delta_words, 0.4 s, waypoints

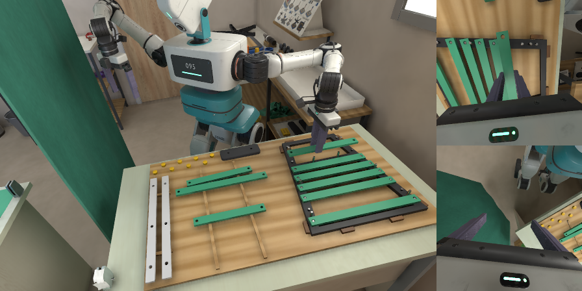R -446 459 956, 0 100 0, 84 0 -54, 128. L 308 628 705, -1 100 -1, -17 0 98, 27. Base. Camera 724, -6 64 77, 100 10 0

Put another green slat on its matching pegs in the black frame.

R right 1 near 1 L right 13 down 30 away 12 tipaway 0 close 27 B500500500
